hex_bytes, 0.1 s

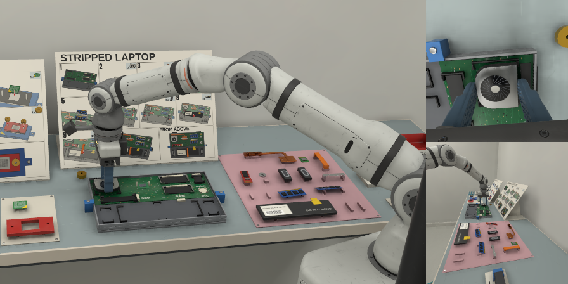R -183 887 1486, 1 100 0, -26 1 97, 49. Base. Camera 923, 4 46 89, 100 -8 0

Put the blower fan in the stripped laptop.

80180281C800800800A5B800800800
